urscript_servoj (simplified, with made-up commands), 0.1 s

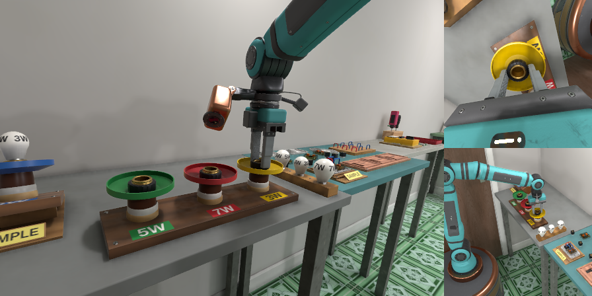R joints 10 0 112 0 68 -89, 620 -102 846, 0 0 -100, -98 19 0, 43. Camera 226 237 978, 84 -50 -21, -50 -87 5
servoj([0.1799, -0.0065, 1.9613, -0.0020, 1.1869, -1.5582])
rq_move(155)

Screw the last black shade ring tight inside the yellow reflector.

servoj([0.1819, -0.0052, 1.9621, 0.0005, 1.1865, -0.9593])
rq_move(168)
